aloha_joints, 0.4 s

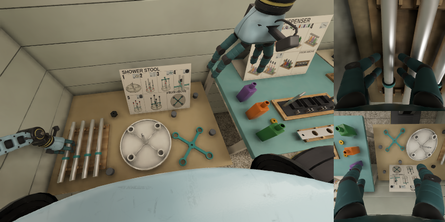R joints 147 62 -119 119 -58 98 143, 367 -242 513, 0 0 -100, 0 100 0, 112, tips 19 -66 131, 19 66 131, -19 66 131, -19 -66 131. L joints 65 66 -121 65 -72 37 -97, 373 524 27, 0 0 -100, 0 -100 0, 36, tips 19 26 131, 19 -26 131, -19 -26 131, -19 26 131. Torso joints 739. Base. Camera 119 -9 750, 49 -8 -87, -15 -99 0
[1.131, 1.149, -2.109, 1.134, -1.265, 0.649, -1.689, 0.32, 0.019, 0.026, 0.131, 0.019, -0.026, 0.131, -0.019, -0.026, 0.131, -0.019, 0.026, 0.131, 2.558, 1.079, -2.070, 2.071, -1.006, 1.717, 2.490, 1.00, 0.019, -0.066, 0.131, 0.019, 0.066, 0.131, -0.019, 0.066, 0.131, -0.019, -0.066, 0.131, 0.739, 0.000, 0.000, 0.000]

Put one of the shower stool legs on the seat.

[1.131, 1.150, -2.109, 1.134, -1.265, 0.648, -1.690, 0.22, 0.019, 0.021, 0.131, 0.019, -0.020, 0.131, -0.019, -0.020, 0.131, -0.019, 0.020, 0.131, 2.558, 1.078, -2.070, 2.070, -1.006, 1.717, 2.490, 1.00, 0.019, -0.066, 0.131, 0.019, 0.066, 0.131, -0.019, 0.066, 0.131, -0.019, -0.066, 0.131, 0.739, 0.000, 0.000, 0.000]
